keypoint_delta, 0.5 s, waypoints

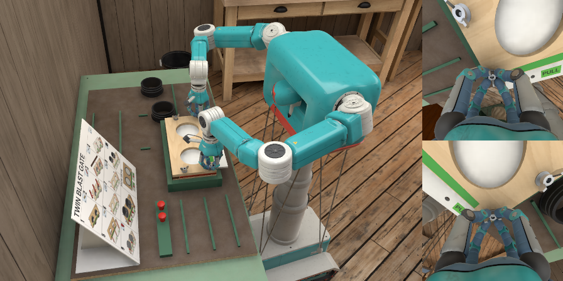R -31 1033 1326, 0 100 0, -25 0 97, 13, tips 0 -13 123, 14 0 123, 0 13 123, -14 0 123. L 21 1034 1028, 1 100 0, -54 1 84, 13, tips 0 13 123, 14 0 123, 0 -14 123, -14 0 123. Base. Camera 1135, 1 67 75, 100 -2 0

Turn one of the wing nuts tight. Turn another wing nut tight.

R500500501470501511530501485i499500499m500500499r500500500 L500500500533500497467500504t500501500i498500500m500500500r500500500
